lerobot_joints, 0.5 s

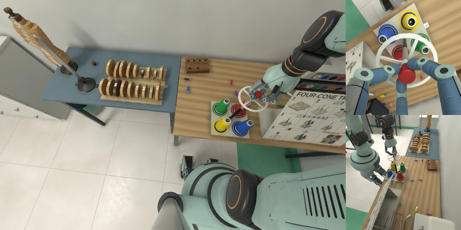R joints 16 -4 124 3 51 -47, 320 -89 294, 0 0 -100, 87 50 0, 20, tips 0 -14 145, 21 4 145, -17 6 146. Torso joints 267. Base. Camera 28 216 740, 36 4 -93, 11 -99 0
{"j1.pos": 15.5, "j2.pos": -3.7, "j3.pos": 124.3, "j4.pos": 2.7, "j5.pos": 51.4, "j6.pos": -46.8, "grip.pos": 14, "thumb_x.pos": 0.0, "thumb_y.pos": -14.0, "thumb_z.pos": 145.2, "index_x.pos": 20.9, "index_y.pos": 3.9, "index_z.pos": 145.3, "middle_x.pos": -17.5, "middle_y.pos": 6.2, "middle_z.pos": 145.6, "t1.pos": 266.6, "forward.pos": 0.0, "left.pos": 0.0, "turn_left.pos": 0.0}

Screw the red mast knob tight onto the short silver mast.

{"j1.pos": 15.5, "j2.pos": -3.6, "j3.pos": 124.2, "j4.pos": 2.8, "j5.pos": 51.3, "j6.pos": -46.8, "grip.pos": 20, "thumb_x.pos": 0.0, "thumb_y.pos": -18.1, "thumb_z.pos": 145.3, "index_x.pos": 24.4, "index_y.pos": 6.8, "index_z.pos": 145.4, "middle_x.pos": -21.6, "middle_y.pos": 8.1, "middle_z.pos": 145.7, "t1.pos": 266.6, "forward.pos": 0.1, "left.pos": 0.0, "turn_left.pos": 0.0}
